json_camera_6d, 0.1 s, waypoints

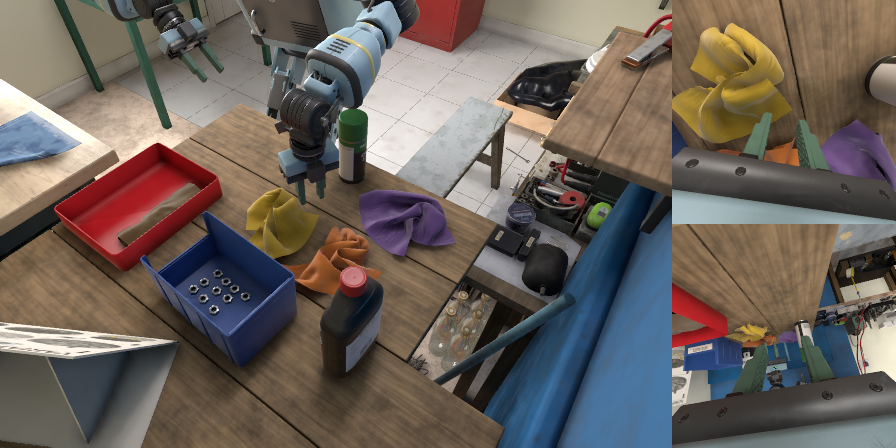R -307 -373 1102, 63 76 15, 61 -60 52, 43. L -53 -62 958, 0 65 76, 90 -33 28, 32. Base. Camera 750, -1 -66 -75
{"right": {"position": [-0.307, -0.373, 1.102], "rotation": [-0.484, 0.235, 0.843, 0.610, -0.600, 0.518], "gripper": 0.043}, "left": {"position": [-0.053, -0.062, 0.958], "rotation": [-0.436, -0.681, 0.589, 0.900, -0.332, 0.283], "gripper": 0.032}, "base": [0.000, 0.000, 0.000]}

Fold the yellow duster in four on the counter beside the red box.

{"right": {"position": [-0.309, -0.373, 1.102], "rotation": [-0.489, 0.228, 0.842, 0.609, -0.602, 0.517], "gripper": 0.043}, "left": {"position": [-0.053, -0.059, 0.960], "rotation": [-0.427, -0.681, 0.596, 0.904, -0.321, 0.281], "gripper": 0.032}, "base": [0.000, 0.000, -0.001]}
